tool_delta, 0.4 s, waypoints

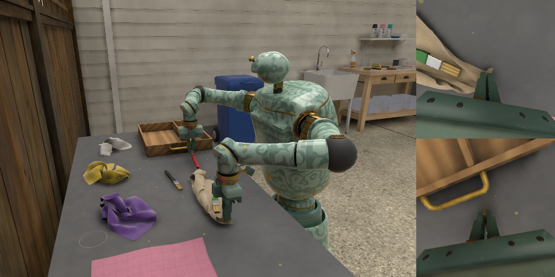R -82 522 1305, 1 100 0, 98 -1 21, 7. L 56 532 786, 0 100 -1, 32 0 -95, 2. Base. Camera 563, 0 33 94, 100 0 0

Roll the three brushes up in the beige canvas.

R499496499503500499498 L500500500500500500501 B500500500
